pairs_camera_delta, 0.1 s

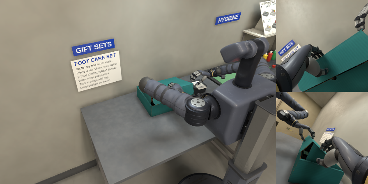R 442 -77 1524, -69 71 14, -67 -56 -49, 35, tips 15 22 124, 21 72 125, 4 73 126, -12 72 122, -28 73 109. L 258 -4 1424, -23 21 95, 28 95 -14, 51, tips 15 -14 124, 21 -80 125, 4 -80 125, -13 -81 122, -27 -82 109. Base. Camera 1809, -3 -81 -58

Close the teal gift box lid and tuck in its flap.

R: position x=-5 y=-1 z=+10 rotation rx=+2.6 ry=-0.7 rz=-0.9 grip=-5 thumb thumb_x=+0 thumb_y=+4 thumb_z=-1 index index_x=+0 index_y=-2 index_z=-1 middle middle_x=+0 middle_y=-2 middle_z=-1 ring ring_x=+0 ring_y=-2 ring_z=+0 little little_x=+0 little_y=-2 little_z=+0 | L: position x=+0 y=+0 z=+1 rotation rx=+0.1 ry=+0.0 rz=+0.0 grip=-3 thumb thumb_x=+0 thumb_y=-2 thumb_z=+0 index index_x=+0 index_y=+0 index_z=+1 middle middle_x=+0 middle_y=+0 middle_z=+0 ring ring_x=+0 ring_y=+0 ring_z=+0 little little_x=-1 little_y=-1 little_z=+0 | base forward=+0 left=+0 turn_left=+0.0
